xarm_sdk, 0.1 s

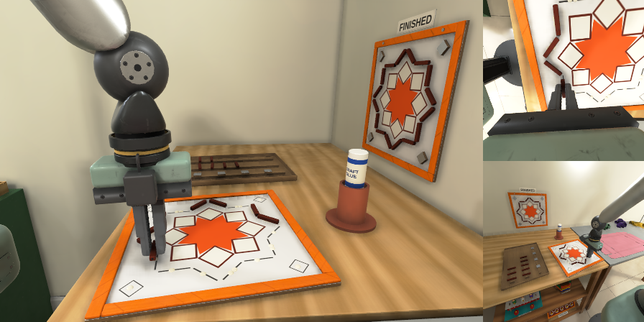R 388 97 812, 0 0 -100, 99 13 0, 7. Base. Camera 492 -230 1024, 5 96 -29, 100 -5 -1
arm.set_servo_cartesian([388.3, 96.8, 812.2, 179.8, 0.1, 97.3])
arm.set_gripper_position(55)
base.move(0.0, 0.0, 0.0)

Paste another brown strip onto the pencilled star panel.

arm.set_servo_cartesian([388.0, 97.8, 807.2, 179.8, 0.1, 97.8])
arm.set_gripper_position(47)
base.move(0.0, -0.2, 0.0)
